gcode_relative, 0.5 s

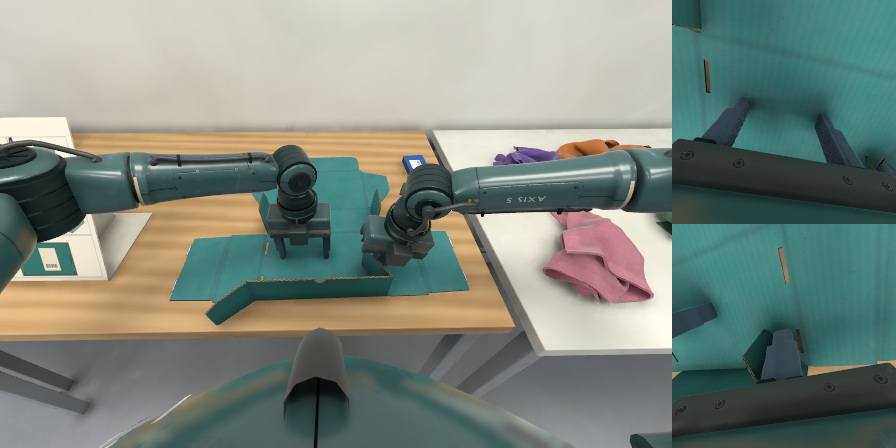R 420 -99 29, 11 23 -97, -2 -97 -23, 0. L 470 44 15, 1 0 -100, -3 -100 0, 79. Base. Head -3 47. Camera 108 -4 478, 69 -3 -72, -5 -100 0

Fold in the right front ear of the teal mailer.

T1 G91 G1 X-32.1 Y32.7 Z0.3
T2 G91 G1 X0.0 Y0.0 Z0.0 A0.0 B0.0 C0.0 S80.0
